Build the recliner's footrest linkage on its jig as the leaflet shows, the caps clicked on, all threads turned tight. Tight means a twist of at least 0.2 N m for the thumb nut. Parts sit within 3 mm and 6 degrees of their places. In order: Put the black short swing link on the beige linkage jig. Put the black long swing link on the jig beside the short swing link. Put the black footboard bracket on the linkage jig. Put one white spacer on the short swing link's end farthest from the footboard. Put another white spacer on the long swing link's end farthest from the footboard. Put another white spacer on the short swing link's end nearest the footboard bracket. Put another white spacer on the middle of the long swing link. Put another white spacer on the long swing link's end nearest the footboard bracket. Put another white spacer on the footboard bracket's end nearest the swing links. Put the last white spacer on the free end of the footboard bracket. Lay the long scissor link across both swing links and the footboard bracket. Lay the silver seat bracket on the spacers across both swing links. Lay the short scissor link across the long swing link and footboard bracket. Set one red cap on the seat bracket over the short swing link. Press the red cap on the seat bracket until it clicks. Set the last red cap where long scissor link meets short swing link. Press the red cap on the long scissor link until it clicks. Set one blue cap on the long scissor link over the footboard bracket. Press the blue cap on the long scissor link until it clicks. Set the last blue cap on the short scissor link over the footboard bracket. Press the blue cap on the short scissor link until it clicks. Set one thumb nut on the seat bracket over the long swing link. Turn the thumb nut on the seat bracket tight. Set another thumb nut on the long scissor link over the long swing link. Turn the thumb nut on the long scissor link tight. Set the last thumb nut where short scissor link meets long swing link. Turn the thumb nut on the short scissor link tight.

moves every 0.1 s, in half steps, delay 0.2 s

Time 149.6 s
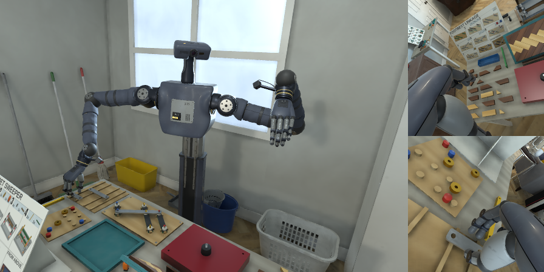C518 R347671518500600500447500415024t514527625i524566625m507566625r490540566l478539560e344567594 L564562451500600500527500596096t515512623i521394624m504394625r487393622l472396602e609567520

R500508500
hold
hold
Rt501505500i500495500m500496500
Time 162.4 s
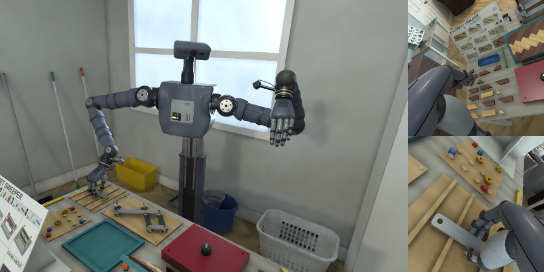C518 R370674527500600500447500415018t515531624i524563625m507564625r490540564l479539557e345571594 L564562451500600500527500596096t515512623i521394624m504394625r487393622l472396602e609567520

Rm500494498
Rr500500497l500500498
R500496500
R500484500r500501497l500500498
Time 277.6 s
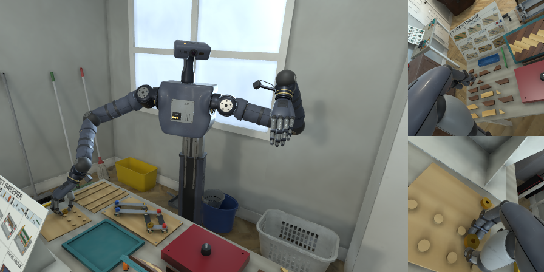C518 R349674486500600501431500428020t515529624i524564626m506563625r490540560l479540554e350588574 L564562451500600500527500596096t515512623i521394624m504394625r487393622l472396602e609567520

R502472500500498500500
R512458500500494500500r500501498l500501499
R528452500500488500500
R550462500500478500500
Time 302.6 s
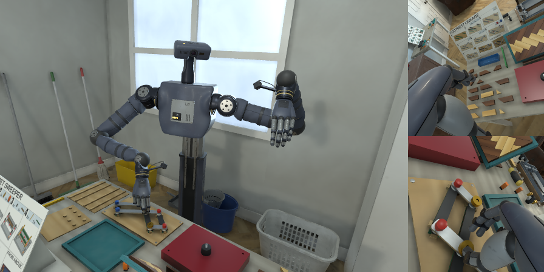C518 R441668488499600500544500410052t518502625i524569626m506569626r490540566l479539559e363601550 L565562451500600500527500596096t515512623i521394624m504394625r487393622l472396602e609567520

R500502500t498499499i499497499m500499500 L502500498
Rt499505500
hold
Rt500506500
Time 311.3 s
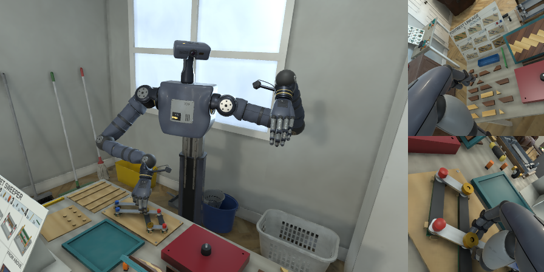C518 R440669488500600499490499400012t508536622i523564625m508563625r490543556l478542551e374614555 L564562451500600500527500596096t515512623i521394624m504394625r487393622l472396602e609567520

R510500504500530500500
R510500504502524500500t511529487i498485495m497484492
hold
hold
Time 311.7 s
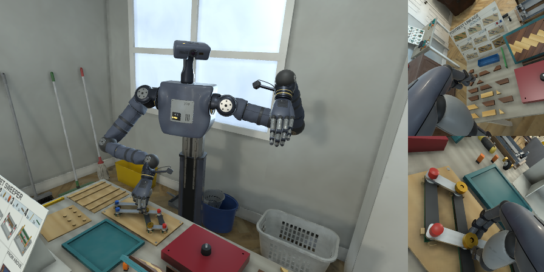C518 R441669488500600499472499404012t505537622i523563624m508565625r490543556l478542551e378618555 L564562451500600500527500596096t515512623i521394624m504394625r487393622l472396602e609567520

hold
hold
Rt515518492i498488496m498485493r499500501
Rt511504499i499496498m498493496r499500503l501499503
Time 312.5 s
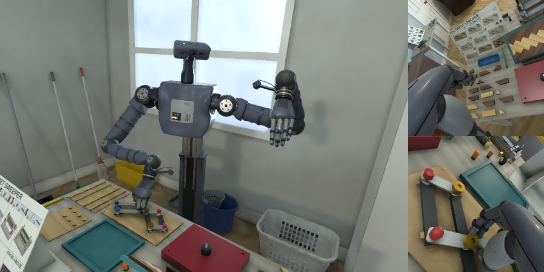C518 R442669489500600499471499404025t510528623i524569625m507569625r490540563l478539557e379618555 L564562451500600500527500596096t515512623i521394624m504394625r487393622l472396602e609567520

Rt504496500i500501500m500502500r500500502
Rt500501500
R496492498t498504500i500498500m500498500l501500501
R492480498t499503500
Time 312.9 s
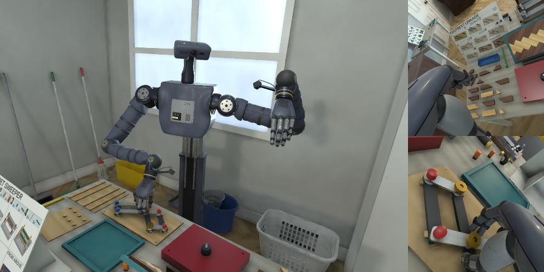C518 R442669489500600500470500405035t516521625i524571626m506572625r490540566l478540559e379618555 L564562451500600500527500596096t515512623i521394624m504394625r487393622l472396602e609567520

R476474496500502500500
R448476492e460472508
R422484485500504500500e446462516
R406492483500504500500e442458526
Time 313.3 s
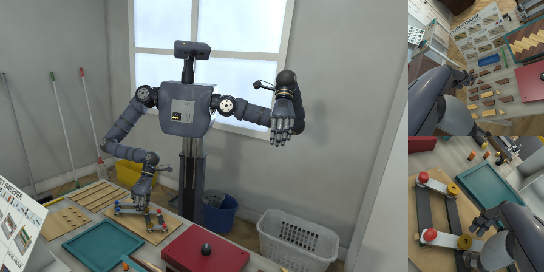C518 R434664487500600500469499405031t515524625i524570626m506570626r490540566l479539559e375615555 L565562451500600500527500596096t515512623i521394624m504394625r487393622l472396602e609567520

R398498483500504500500e444456532
R396498481500506500500e448454532
R396498481500506500500e454454530
R398500481500506500500e458456528
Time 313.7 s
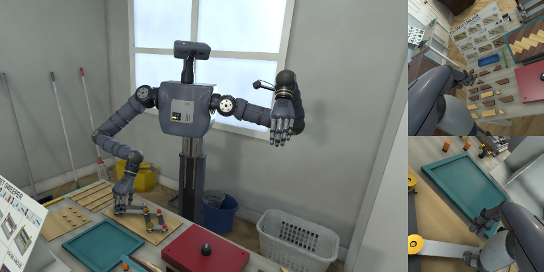C518 R414663483500600500466500406031t515524625i524570626m506570626r490540566l479539559e363606561 L564562451500600500527500596096t515512623i521394624m504394625r487393622l472396602e609567520

R396500481500506500500
R396498481
R396500483500504500500
R398500483500506500500
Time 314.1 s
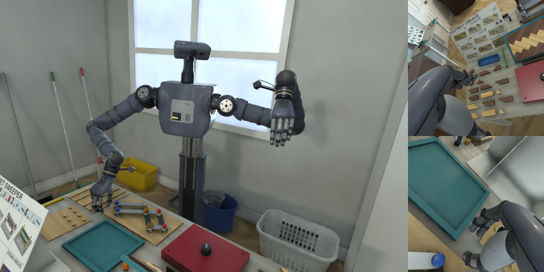C518 R392663479500600500462500407031t515524625i524570626m506570626r490540566l479539559e355596567 L564562451500600500527500596096t515512623i521394624m504394625r487393622l472396602e609567520

R398498481500506500500
R396498481498506500500
R396500481498506500500e486472502
R398500481500506500500
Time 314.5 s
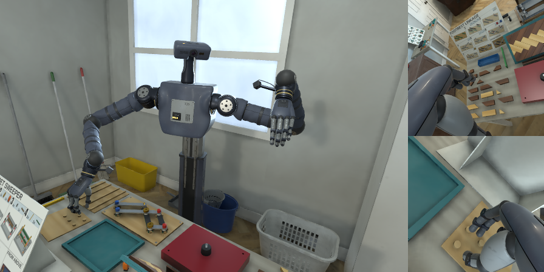C518 R369663475500600500458500409031t515524625i524570626m506570626r490540566l479539559e351590570 L564562451500600500527500596096t515512623i521394624m504394625r487393622l472396602e609567520

R398498481500504500500
R396500483500504500500
R402504483500506502500
R414512485500506502500
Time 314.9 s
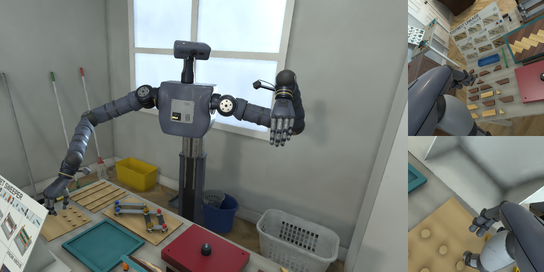C518 R346663471501600500455500411031t515524625i524570626m506570626r490540566l479539559e349586568 L564562451500600500527500596096t515512623i521394624m504394625r487393622l472396602e609567520

R436520490
R462524494498502500500
R484520496
R496510500
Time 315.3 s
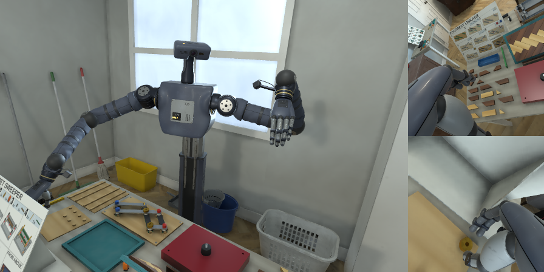C518 R332667468500600500453500412031t515524625i524570626m506570626r490540566l479539559e350587564 L564562451500600500527500596096t515512623i521394624m504394625r487393622l472396602e609567520

hold
hold
R500500500
R500508500
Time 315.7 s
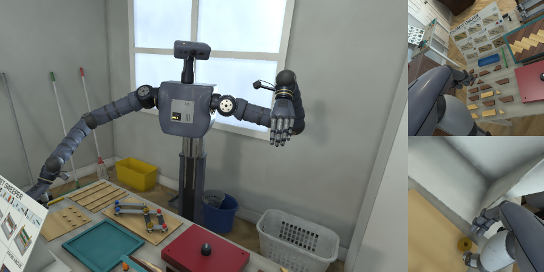C518 R331668468500600499452500412031t515524625i524570626m506570626r490540566l479539559e351588564 L564562451500600500527500596096t515512623i521394624m504394625r487393622l472396602e609567520

R500522500
R500528500502500502500
R502528500
R502520502
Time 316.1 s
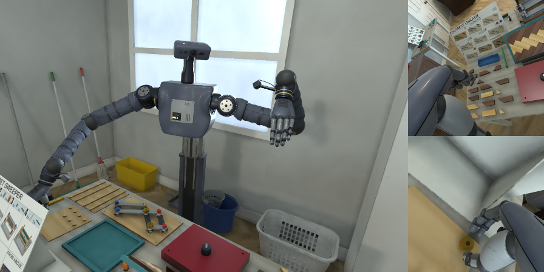C518 R331672468500600500452500412031t515524625i524570626m506570626r490540566l479539559e352590562 L564562451500600500527500596096t515512623i521394624m504394625r487393622l472396602e609567520

hold
R500502500
Rt500504500i500495500m500495500
Rt500505500i500494500
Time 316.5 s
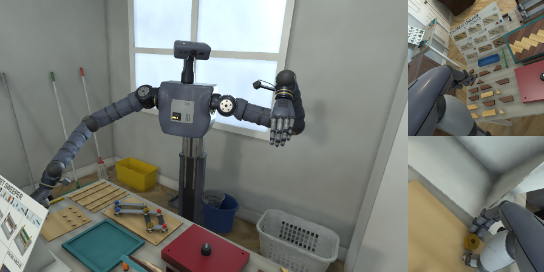C518 R331674468499600500452500412031t515524625i524570626m506570626r490540566l479539559e353591562 L564562451500600500527500596096t515512623i521394624m504394625r487393622l472396602e609567520

Rt500505500i500493500m500494500
Rt500505500i500493500m500494500
Rt500503500i500498500m500494500
Rt500500499i500499499m500494499
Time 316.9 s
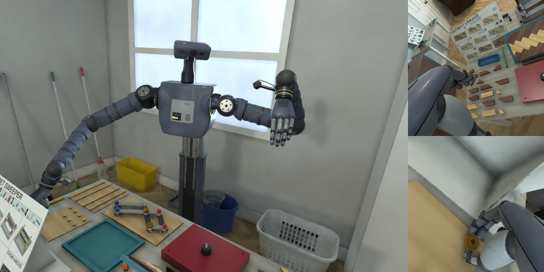C518 R331674468499600500452500412021t515527625i524564626m506563626r490540566l479539559e353591561 L564562451500600500527500596096t515512623i521394624m504394625r487393622l472396602e609567520

Rt500506498i499495498m500498498r500500499
Rt501512497i499492498m500497498r500500497l500500498
hold
Rt501513497m500496498r500500497l501500497
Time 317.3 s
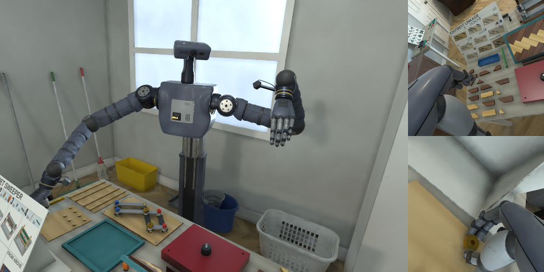C518 R331674468499600500452500412019t515528624i524562626m506561625r490540564l479539558e353591561 L564562451500600500527500596096t515512623i521394624m504394625r487393622l472396602e609567520

Rt502514497i499492498m500495498r500500497
Rt502515496l501501498
Rr500500497l500500498
R500498500l500500498
R500486500r500501497l500500498
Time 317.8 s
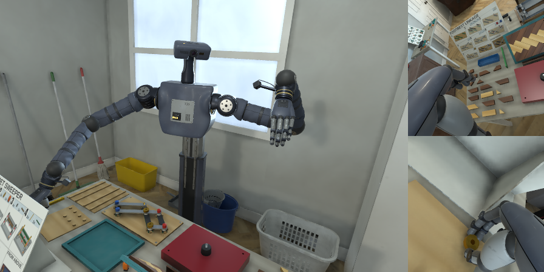C518 R331674468499600500452500412018t515528624i524562626m507561625r490540561l479540555e353591562 L564562451500600500527500596096t515512623i521394624m504394625r487393622l472396602e609567520

R502470500
R514456504500496500500i498491497r500501498l500501498e484472516
R530452510500490500500
R558462518500482500500t503514496r500501498
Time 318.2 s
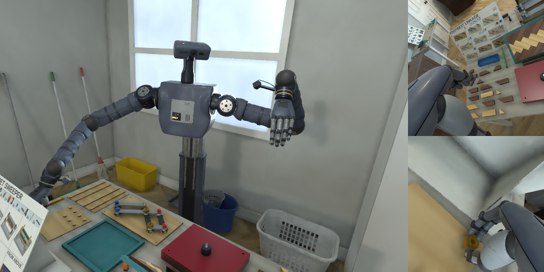C518 R332670469499600500453500412018t515529624i525563626m507561625r490541558l479540553e351588564 L564562451500600500527500596096t515512623i521394624m504394625r487393622l472396602e609567520

R584476527500474498500
R596490531500468498500
R600498533500468500500r499501499l500501499
R604500531500468500500
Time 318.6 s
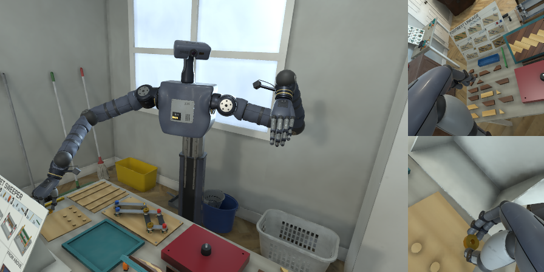C518 R349663474499600500470500405018t515529624i524563626m507561625r490542556l478541551e348584571 L564562451500600500527500596096t515512623i521394624m504394625r487393622l472396602e609567520

R604500531500466498500
R602502533502466498500
R602502533502468498500
R602500533500468498500e500502500
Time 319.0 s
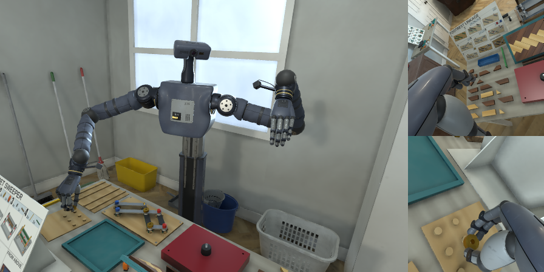C518 R371663481499600500495500400018t515529624i524563626m507561625r489542556l478542551e348583575 L564562451500600500527500596096t515512623i521394624m504394625r487393622l472396602e609567520

R602500533500466500500
R602500533500466500500
R602502533500468498500
R602500533500468498500
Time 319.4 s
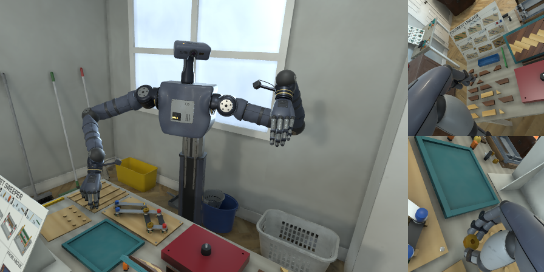C518 R391663488499600500517500401018t515529624i524563626m507561625r489542556l478542551e348585575 L564562451500600500527500596096t515512623i521394624m504394625r487393622l472396602e609567520

R602500533502466500500
R602500533502466500500
R600500531500468500500
R592500529500472500500e518526470
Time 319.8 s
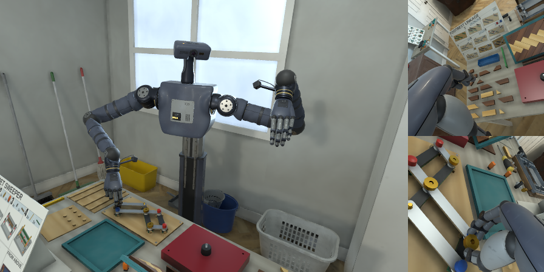C518 R413663495499600500541500409018t515529624i524563626m507561625r489542556l478542551e351591571 L564562451500600500527500596096t515512623i521394624m504394625r487393622l472396602e609567520

R582502527500474498500
R560508518500482498500
R536512512500492500500
R516508506
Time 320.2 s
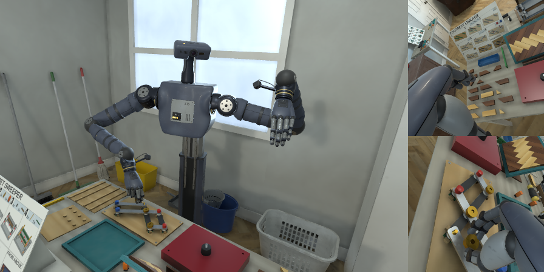C518 R433664501500600500559500419018t515529624i524563626m507561625r489542556l478542551e355597566 L564562451500600500527500596096t515512623i521394624m504394625r487393622l472396602e609567520

hold
hold
hold
R500500496502498498500
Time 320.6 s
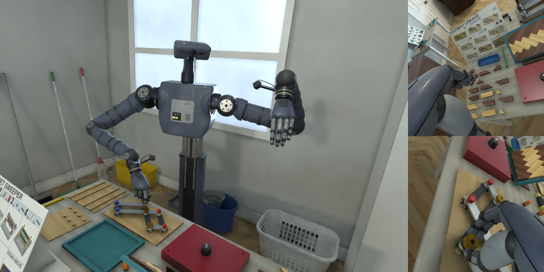C518 R436665502499600500560500420018t515529624i524563626m507561625r489542556l478542551e356598565 L564562451500600500527500596096t515512623i521394624m504394625r487393622l472396602e609567520

R500502494
R500506496
R498508500
R498508502
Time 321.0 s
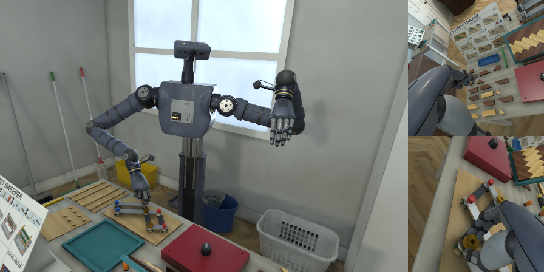C518 R436666501500600501561500421018t515529624i524563626m507561625r489542556l478542551e357598564 L564562451500600500527500596096t515512623i521394624m504394625r487393622l472396602e609567520

R500506500500508500500
R500504500500546500500
R500504502500586500500
R500502502500606500500e572588539
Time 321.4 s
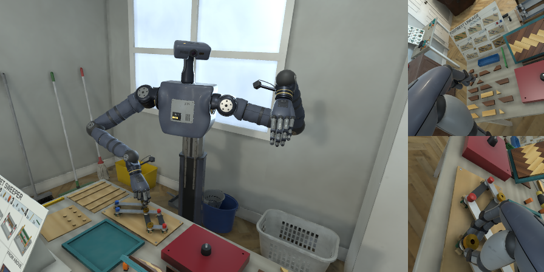C518 R436667501501600501541500409018t515529624i524562626m507561625r489542556l478542551e359602567 L564562451500600500527500596096t515512623i521394624m504394625r487393622l472396602e609567520

R498502500500612502500
R498502500500612502500
R500502500500604502500e608574501
R500502500500566502500
